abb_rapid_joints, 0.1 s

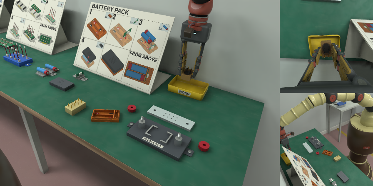R joints 62 59 13 44 0 64 -18, 411 -719 91, 0 0 -100, 69 72 0, 35. Torso joints 260. Base. Camera -232 -329 452, 80 -25 -55, -27 -96 4
MoveAbsJ [62.1,58.8,12.9,44.3,-0.1,63.9,-18.3], vmax, fine, tool0;
g_MoveTo 35.2;
Set_torso [259.8];
Set_base [0.0,0.0,0.0];

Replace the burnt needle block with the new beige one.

MoveAbsJ [62.2,58.7,13.2,44.6,-0.2,63.1,-17.6], vmax, fine, tool0;
g_MoveTo 29.3;
Set_base [0.0,-0.1,0.0];
